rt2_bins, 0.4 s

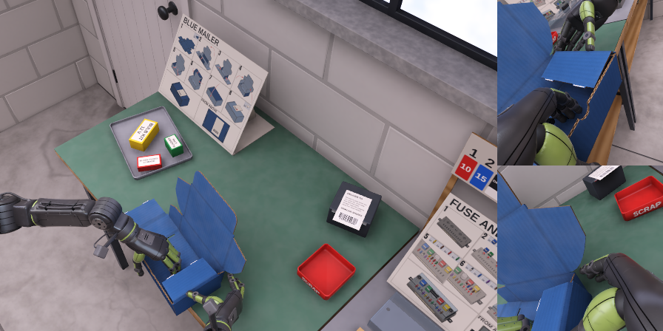R 513 -100 915, 9 90 -43, 96 -20 -21, 96, tips 16 -13 123, 21 103 125, 4 104 126, -13 105 121, -28 102 103. L 440 46 868, -14 -19 -97, -67 74 -5, 74, tips 15 -3 124, 21 -92 125, 4 -92 125, -12 -92 121, -28 -92 108. Base. Camera 236 -542 2012, 43 47 -77, 74 -67 0

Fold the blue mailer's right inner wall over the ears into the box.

0 128 136 128 140 126 150 0 127 128 128 128 128 128 128 128 128 128 128 128 128 128 128 128 128 128 128 128 128 54 128 128 128 128 128 128 128 128 128 128 128 128 128 128 128 128 128 128
